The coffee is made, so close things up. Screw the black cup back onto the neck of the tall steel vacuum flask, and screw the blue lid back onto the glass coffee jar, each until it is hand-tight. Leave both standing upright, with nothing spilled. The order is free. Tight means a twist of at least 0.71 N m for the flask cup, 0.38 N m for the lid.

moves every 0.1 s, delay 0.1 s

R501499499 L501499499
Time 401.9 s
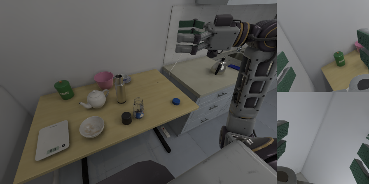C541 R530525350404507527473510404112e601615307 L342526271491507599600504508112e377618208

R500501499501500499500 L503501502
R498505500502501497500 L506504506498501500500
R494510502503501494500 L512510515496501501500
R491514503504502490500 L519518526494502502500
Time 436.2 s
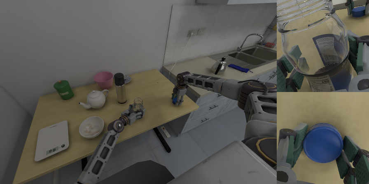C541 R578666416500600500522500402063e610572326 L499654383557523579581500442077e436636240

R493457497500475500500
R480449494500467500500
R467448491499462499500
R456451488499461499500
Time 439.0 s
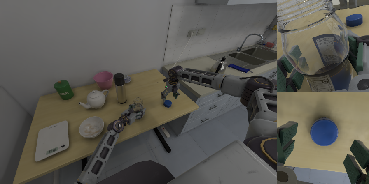C541 R559653409499600500596500527092e611568326 L498654383557523579581500442077e436636240

R500498499
R500502499
R500508499
R500517500500500499500
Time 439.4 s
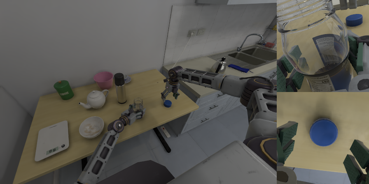C541 R559654409500600500596500527092e611568326 L498654383557523579581500442077e436636240

R500523500
R500523499
R500519499
R500514498
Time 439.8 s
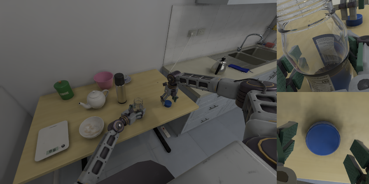C541 R559663410500600500596500527092e609571328 L499654383557523579581500442077e436636240

R499509498500500500460
R500504498500500500460
R500500499500500500460
R500498499500500500468
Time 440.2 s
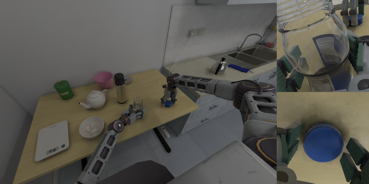C541 R559668410500600500596500527071e607573328 L499654383557523579581500442077e436636240

hold
hold
R499497498
R499491498501499500500
R499483499501498500500
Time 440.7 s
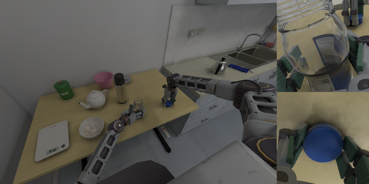C541 R559667410500600500596500527064e607573328 L499654383557523579581500442077e436636240

R495469498500495500500e502489501
R488457496500493500500
R481446495500491500500
R477441493499490500500
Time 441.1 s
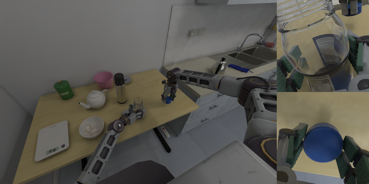C541 R556654409500600501594500535064e609569327 L498654383557523579581500442077e436636240

R471440491499489499500
R465445488500488499500
R456453484500487500500
R449463480499487500500
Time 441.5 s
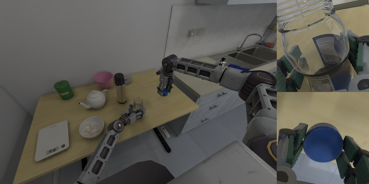C541 R543630405500600501587499550064e609564328 L499654383557523579581500442077e436636240

R444474476499488500500e477496517
R442483474500488500500e474497518
R440490473500488500500
R441496473500489500500
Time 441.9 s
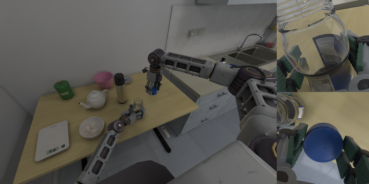C541 R520621396501600501576499565064e602562334 L499654383557523579581500442077e437636240

R446498475500490500500
R455499478500492501500
R468499484500494501500
R480499489
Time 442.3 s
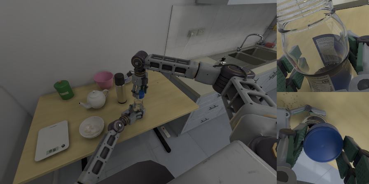C541 R499621386501600500567500574064e590563340 L499654383557523579581500442077e437636240

R491498495500499500500
R497498497500499500500
hold
hold
